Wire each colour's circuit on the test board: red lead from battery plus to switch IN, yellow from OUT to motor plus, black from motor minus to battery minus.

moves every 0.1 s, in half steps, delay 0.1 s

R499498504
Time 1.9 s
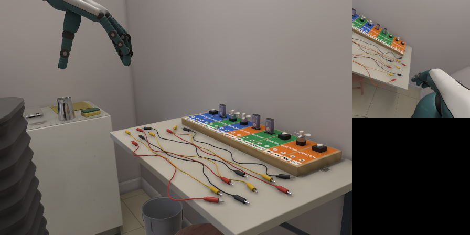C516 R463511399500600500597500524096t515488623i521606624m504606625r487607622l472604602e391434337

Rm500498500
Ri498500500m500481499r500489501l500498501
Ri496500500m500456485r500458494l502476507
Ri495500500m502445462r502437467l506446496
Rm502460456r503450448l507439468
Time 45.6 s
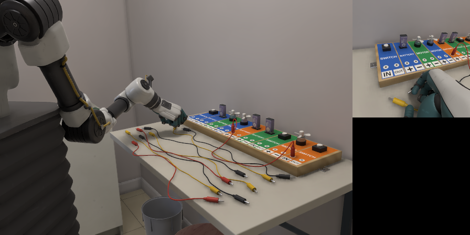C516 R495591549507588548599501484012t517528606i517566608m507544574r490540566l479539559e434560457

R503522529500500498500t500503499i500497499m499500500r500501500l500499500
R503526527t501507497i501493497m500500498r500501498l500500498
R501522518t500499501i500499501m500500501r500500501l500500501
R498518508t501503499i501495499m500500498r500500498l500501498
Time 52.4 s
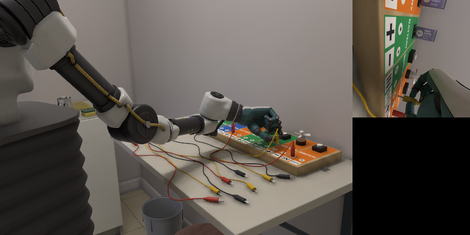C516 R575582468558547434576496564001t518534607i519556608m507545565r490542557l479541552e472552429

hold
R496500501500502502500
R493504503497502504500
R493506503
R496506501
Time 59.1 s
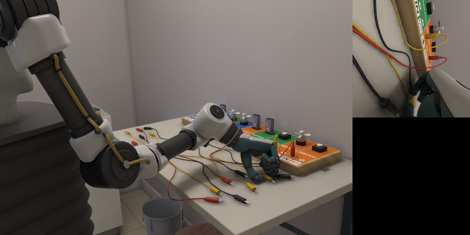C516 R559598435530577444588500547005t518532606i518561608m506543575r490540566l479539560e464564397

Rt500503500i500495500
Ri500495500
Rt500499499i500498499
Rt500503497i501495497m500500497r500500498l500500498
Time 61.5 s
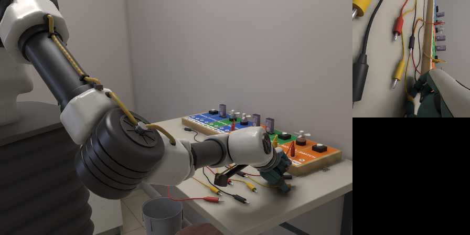C516 R566598425565576500500500600002t518534606i518557608m506545563r490543556l478542551e481538348

Ri501496498m500500501r500499501
Rt500502499i500498499
R498498500t500499500i500499500m500500499r500500499l500500499
R498490500502506502500t500498500i500502500m500500499
R498480502507514503500t500495500i499504500
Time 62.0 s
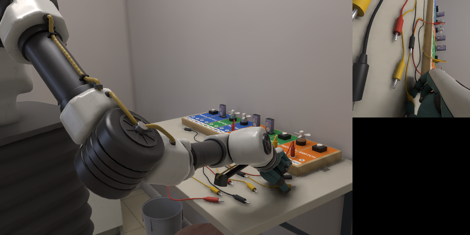C516 R566597424564577500501500600003t517533607i518557608m507545563r490543556l478542551e481537348

R500474502515526505500t500492501i499510499m500499503r500499502l500499501
R500476502523540506500t500496500i499508500m500500506r500497503l501497503
R500478500529552510500t500499500i500504500m500500506r500498506l501498505
R498482500532560512500m500500506r500499504l500499503
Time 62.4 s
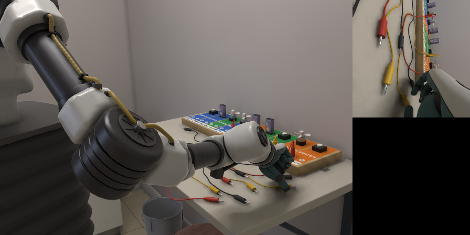C516 R566594424560580495525487596013t517527607i517566608m507544568r490540560l479539554e479539348

R500480500538566513500t500501500m500499505r500500503l500500502
R500482502542572516500m500499504r500500502l500500502
R500482502544578517500r500500502
R500484502547586519500r500500502
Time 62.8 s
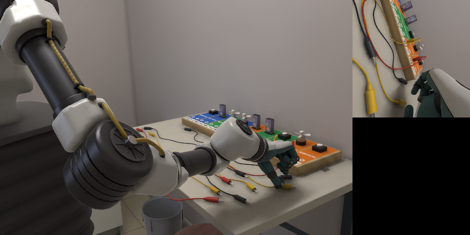C516 R566591424550586492561472574011t517528607i518566608m507543573r490540563l478539557e475544351

R498488500549590520500r500500502l501500502
R498490500550590518500r500500502
R494494499549590511500r500500502
R492496500548590507500l500500501
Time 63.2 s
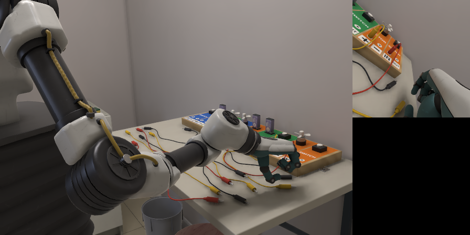C516 R565590424534594498594466508011t517528607i518566608m507543574r490540566l479539559e471554362

R488500500547594499500
R485502501542594494500
R484506501540596491500
R483504503540596491500
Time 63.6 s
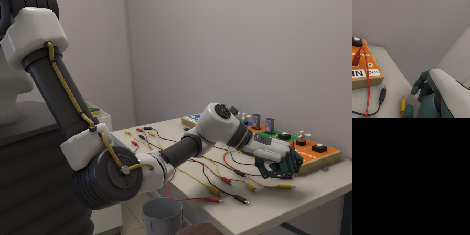C516 R563590424537593504582470451011t517528607i518566608m507543574r490540566l479539559e468561380

R483504503541598489500
R483504503541596489500
R485504503541596489500
R485502501538586491500
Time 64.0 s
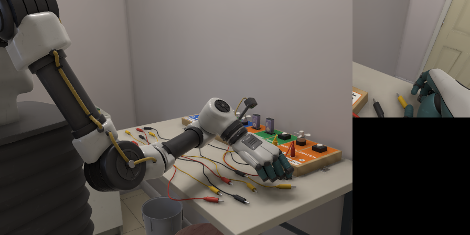C516 R561591424546589503525490404011t517528607i518566608m507543574r490540566l479539559e470562397

R489500502523558494500
R494498501511526498500
hold
hold
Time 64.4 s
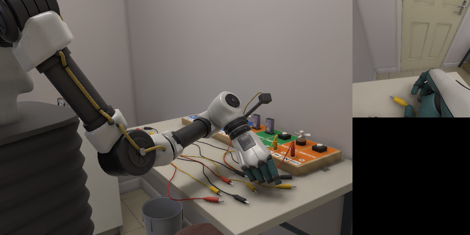C516 R559592424549587500499500400011t517528607i518566608m507543574r490540566l479539559e473560402

R502498498500500500500t500501500i500499500
R516512499500510500500t500502499i500498499
R531528498500518502500t500505498i500495498m500500498r500500498l500500498
R529532499500518502500t500501499i500498499m500501500r500500499l501500500
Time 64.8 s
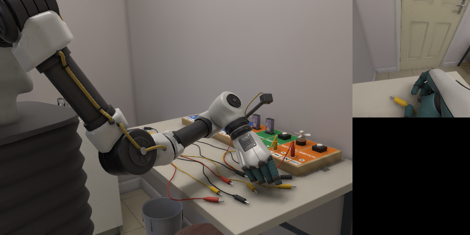C516 R562594424549587497493500400008t517530606i518563607m507543573r490540566l479539559e475558406

R515528499t500503499i500497499m500500499r500500498l500500499
R502514500t500499501i500500501m500500501r500500501l500500501
Ri500501501m500500501
R498496500500500498500
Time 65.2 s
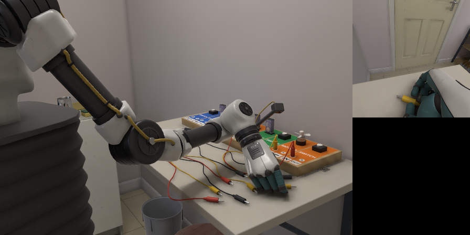C516 R565599424548588495489500401006t517531606i518562607m507543573r490540566l479539559e477557408

hold
hold
R498498502t500505500i500495500
R498500502
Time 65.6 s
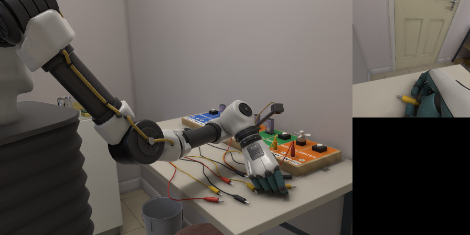C516 R565599423548587495489500401006t517532606i518562608m507543574r490540566l479539559e477557409

Ri500495500
Ri501495500
Rt500499499i500498499
Rt500502497i501496497m500500497r500500498l500501498
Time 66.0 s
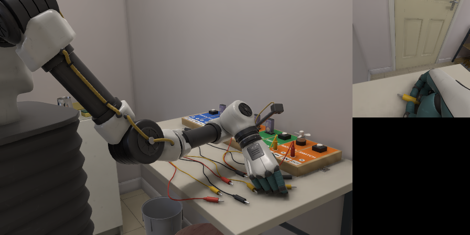C516 R565599424548587495489500401001t518534606i518558608m507544574r490540566l479539559e477557409

Rt501506496i501494496r500500497l501500497
Rt500504498i500497498m500500497l501501497
Rt500502500i500498500m500500497r500500497l501501498
R496490497491492502500m500500497r500500497l500500498
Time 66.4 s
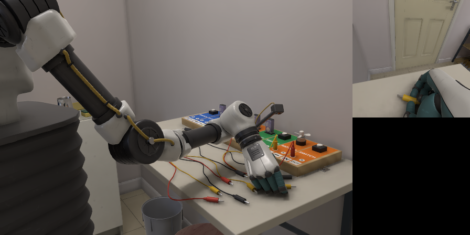C516 R565599424548587495489500401000t518535605i519557607m507544571r490540563l479540556e477557409

R497482493476476510500m500500497r500500497l500500498
R500472490463462513500t500503499i500497499m500500497l500500498
R502464492457456514500
R505458495455456514500m500501498r499501499l500501499
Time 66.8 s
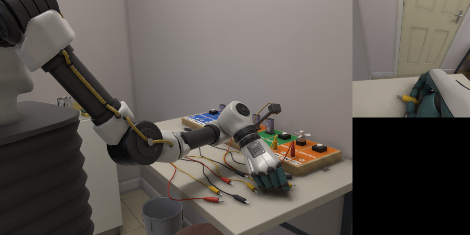C516 R565595422543589486510480403001t517535606i518557608m507544566r491540560l479540554e475558408

R506454501457456514500t501504499i501496499l500501499
R509448504457456514500t501505498i501495498m500501498r500501498l500501498
R511446506457456514500t501504498i501496498r500501498
R513446509457456514500i501496498
